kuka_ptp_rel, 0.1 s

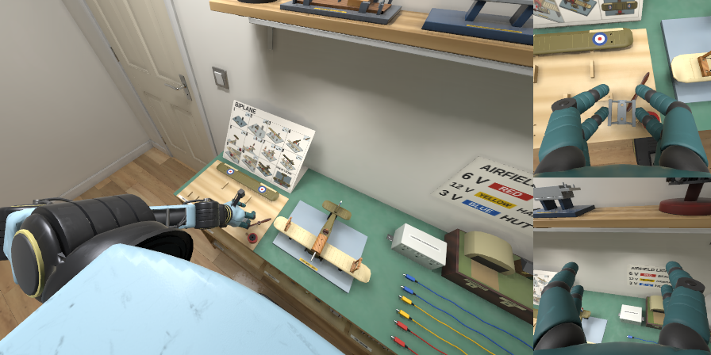R joints 17 55 32 144 -115 85 -62, 444 -305 588, 94 18 -29, 17 -98 -5, 112, tips 19 -66 131, 19 66 131, -19 66 131, -19 -66 131. L joints -43 60 -9 131 6 -44 141, 341 284 96, 57 -6 -82, -12 -99 0, 33, tips 19 25 131, 19 -25 131, -19 -26 132, -19 26 131. Torso joints 855. Base. Head 33 52. Camera 115 41 728, 52 34 -79, 54 -84 0

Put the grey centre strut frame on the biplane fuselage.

L: PTP_REL {A1 4.90, A2 -4.05, A3 -4.08, A4 1.67, A5 -1.38, A6 -6.02, A7 -1.49}
L: GRIP(33.9)
L: SET_ring({ring_x 0.0, ring_y -1.0, ring_z -0.1})
